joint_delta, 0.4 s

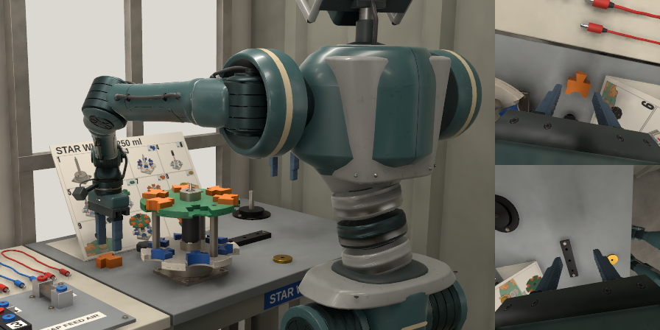R joints 86 36 -91 81 -93 87 122, 540 -196 183, 0 0 -100, -97 -23 0, 59. L joints 89 29 -125 57 -70 60 -57, 577 278 56, -1 0 -100, 99 16 0, 59. Torso joints 489. Base. Camera -879 831 527, 83 -53 -18, -54 -84 1

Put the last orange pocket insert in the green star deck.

L455478508447503483477500 B500500500
